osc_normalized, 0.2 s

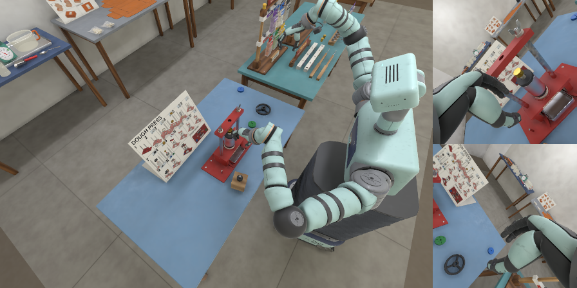R 499 -309 462, 0 0 -100, 100 5 0, 46, tips 12 10 105, 18 68 105, 3 69 105. L 552 141 270, 12 -4 -99, -95 29 -12, 40, tips 13 -15 104, 18 -67 105, 4 -69 105. Base. Camera 425 638 1019, 25 -49 -83, -92 -39 -5

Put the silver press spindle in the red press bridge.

[0.001, 0.002, 0.000, 0.000, 0.000, 0.000, -0.14, 0.000, 0.000, 0.000, 0.000, 0.000, 0.000, 0.000, 0.000, 0.000, -0.071, 0.175, -0.235, 0.017, 0.040, 0.037, -0.15, 0.000, 0.000, 0.000, 0.000, 0.000, 0.000, 0.000, 0.000, 0.000, 0.000, 0.000, 0.000]
